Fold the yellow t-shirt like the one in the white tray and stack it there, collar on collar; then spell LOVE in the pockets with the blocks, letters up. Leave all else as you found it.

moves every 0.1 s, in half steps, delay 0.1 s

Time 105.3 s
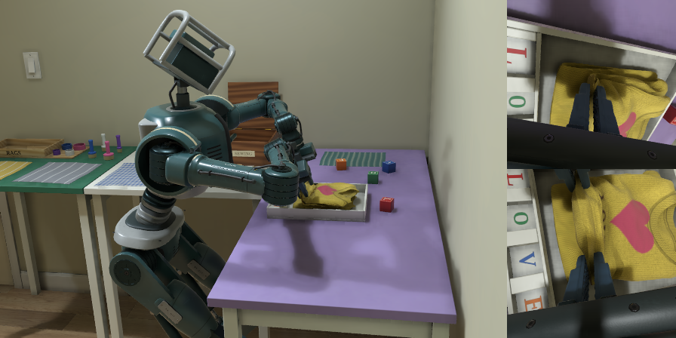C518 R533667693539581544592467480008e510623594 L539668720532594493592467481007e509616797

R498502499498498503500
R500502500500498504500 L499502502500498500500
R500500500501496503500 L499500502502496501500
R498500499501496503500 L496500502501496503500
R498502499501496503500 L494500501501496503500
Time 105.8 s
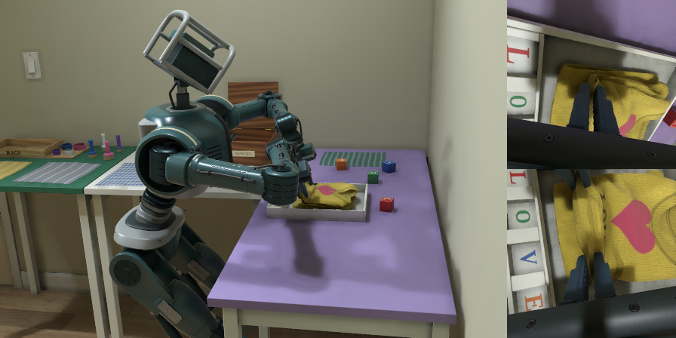C518 R533667693536582545593469482008e510623593 L539668720531595494593468483007e509616797

R500502500501494503500 L494502501501496503500
R500500500500496504500 L497500501501496503500
R500500500500496504500 L496500502501496503500
R499502502501496503500 L494500501501496503500
R497502501501496503500 L494502501501496503500
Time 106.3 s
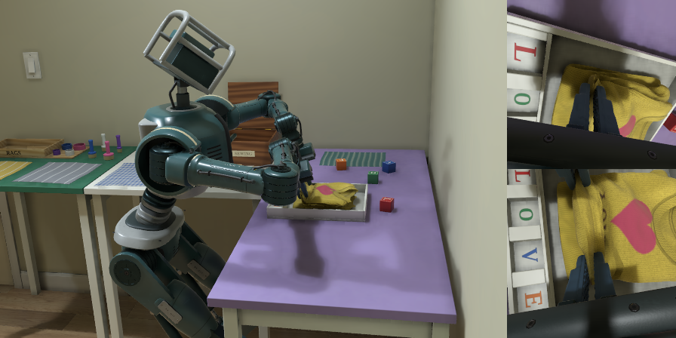C518 R533667693532583546595472486008e510622593 L537668720529596496595471487007e510616797

R497502501501496503500 L494502501501496503500
R499502502501496503500 L496504502
R497504501 L497504501499498502500
R497506501501498503500 L497504501499498502500
R499508502 L497506501501498503500
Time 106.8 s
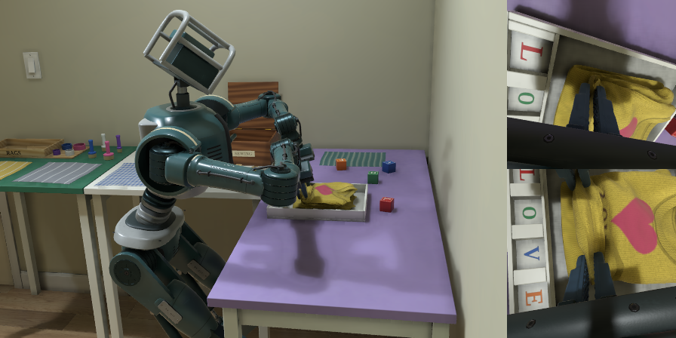C518 R532668693529583548596473488009e510623592 L536669721527596496596472489007e510616796

R500508500501498503500 L497506501
L497506501
R499506502499498502500 L499506502500498500500
R499508502
L499504502
